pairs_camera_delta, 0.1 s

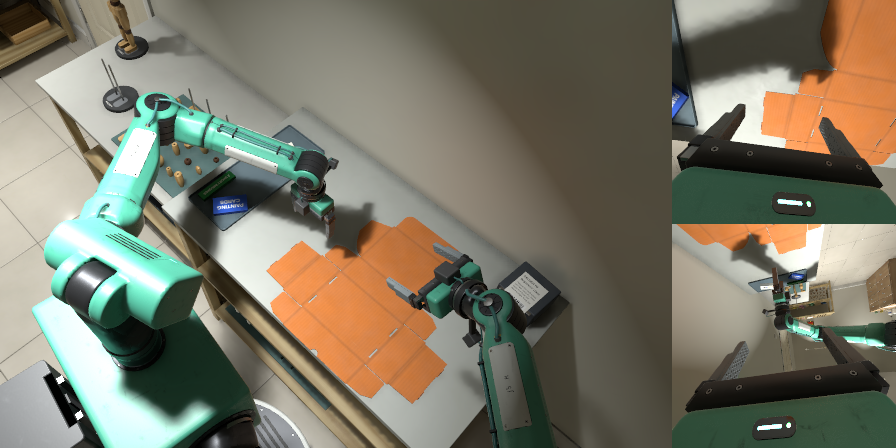R 154 81 1082, -54 -33 77, -78 53 -32, 110. L -59 -10 1488, 0 56 83, 72 58 -39, 110. Base. Camera 1380, 0 -55 -83

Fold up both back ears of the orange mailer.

R: position x=+28 y=-33 z=+36 rotation rx=-5.2 ry=-9.6 rz=+32.7 | L: position x=+0 y=+0 z=+0 | base forward=+0 left=+0 turn_left=+0.0
